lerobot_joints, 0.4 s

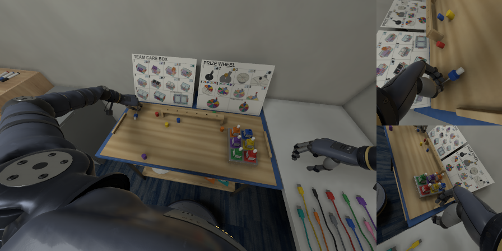R joints 112 82 -120 121 102 -47 -23, 432 -281 194, 0 -1 -100, 57 82 0, 33, tips 15 23 124, 24 71 125, 6 70 125, -10 40 66, -21 39 60. L joints 59 73 -88 59 145 -42 -110, 529 573 31, 29 19 -94, -55 83 0, 2, tips 15 -39 123, 23 -57 125, 6 -55 124, -10 -40 58, -22 -41 53. Torso joints 721. Base. Head 23 53. Camera 119 29 625, 56 24 -79, 39 -92 0
{"right_j1.pos": 111.7, "right_j2.pos": 82.3, "right_j3.pos": -119.5, "right_j4.pos": 121.3, "right_j5.pos": 101.6, "right_j6.pos": -46.8, "right_j7.pos": -22.8, "right_grip.pos": 34, "right_thumb_x.pos": 15.1, "right_thumb_y.pos": 22.9, "right_thumb_z.pos": 124.2, "right_index_x.pos": 23.9, "right_index_y.pos": 70.7, "right_index_z.pos": 125.4, "right_middle_x.pos": 6.0, "right_middle_y.pos": 70.2, "right_middle_z.pos": 125.2, "right_ring_x.pos": -9.8, "right_ring_y.pos": 40.0, "right_ring_z.pos": 65.9, "right_little_x.pos": -21.0, "right_little_y.pos": 38.7, "right_little_z.pos": 59.9, "left_j1.pos": 59.0, "left_j2.pos": 73.2, "left_j3.pos": -87.9, "left_j4.pos": 58.9, "left_j5.pos": 144.7, "left_j6.pos": -42.0, "left_j7.pos": -110.4, "left_grip.pos": 2, "left_thumb_x.pos": 14.5, "left_thumb_y.pos": -39.1, "left_thumb_z.pos": 123.4, "left_index_x.pos": 23.5, "left_index_y.pos": -56.7, "left_index_z.pos": 124.9, "left_middle_x.pos": 6.4, "left_middle_y.pos": -55.3, "left_middle_z.pos": 124.5, "left_ring_x.pos": -9.6, "left_ring_y.pos": -40.1, "left_ring_z.pos": 58.4, "left_little_x.pos": -21.9, "left_little_y.pos": -40.7, "left_little_z.pos": 52.8, "t1.pos": 721.0, "forward.pos": 0.0, "left.pos": 0.0, "turn_left.pos": 0.0, "pan.pos": 22.9, "tilt.pos": 52.6}

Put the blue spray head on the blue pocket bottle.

{"right_j1.pos": 111.7, "right_j2.pos": 82.4, "right_j3.pos": -119.5, "right_j4.pos": 121.4, "right_j5.pos": 101.6, "right_j6.pos": -46.8, "right_j7.pos": -22.8, "right_grip.pos": 34, "right_thumb_x.pos": 14.8, "right_thumb_y.pos": 22.5, "right_thumb_z.pos": 124.2, "right_index_x.pos": 23.8, "right_index_y.pos": 70.8, "right_index_z.pos": 125.4, "right_middle_x.pos": 6.0, "right_middle_y.pos": 70.3, "right_middle_z.pos": 125.2, "right_ring_x.pos": -9.9, "right_ring_y.pos": 40.1, "right_ring_z.pos": 65.8, "right_little_x.pos": -20.8, "right_little_y.pos": 38.6, "right_little_z.pos": 60.0, "left_j1.pos": 61.4, "left_j2.pos": 77.2, "left_j3.pos": -88.0, "left_j4.pos": 65.3, "left_j5.pos": 140.7, "left_j6.pos": -41.4, "left_j7.pos": -105.5, "left_grip.pos": 18, "left_thumb_x.pos": 15.0, "left_thumb_y.pos": -31.1, "left_thumb_z.pos": 124.5, "left_index_x.pos": 23.5, "left_index_y.pos": -63.2, "left_index_z.pos": 125.9, "left_middle_x.pos": 6.4, "left_middle_y.pos": -62.9, "left_middle_z.pos": 124.9, "left_ring_x.pos": -9.6, "left_ring_y.pos": -40.6, "left_ring_z.pos": 63.9, "left_little_x.pos": -20.5, "left_little_y.pos": -38.4, "left_little_z.pos": 56.9, "t1.pos": 721.0, "forward.pos": -0.1, "left.pos": 0.0, "turn_left.pos": 0.0, "pan.pos": 22.9, "tilt.pos": 52.6}
